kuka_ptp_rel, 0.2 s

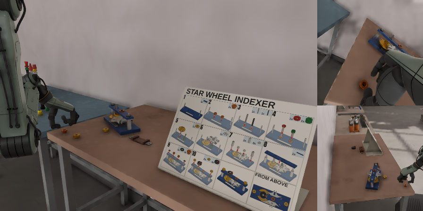R joints -79 -3 121 -36 -103 61, 267 356 29, 0 0 -100, 100 8 0, 21, tips 22 28 129, 22 84 130, 8 52 89, -13 48 79. Torso joints 677. Base. Camera 107 -821 442, 47 84 -27, 87 -49 -1

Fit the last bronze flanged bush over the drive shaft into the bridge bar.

PTP_REL {A1 -0.26, A2 0.04, A3 -1.48, A4 0.11, A5 1.03, A6 1.07}
GRIP(21.3)
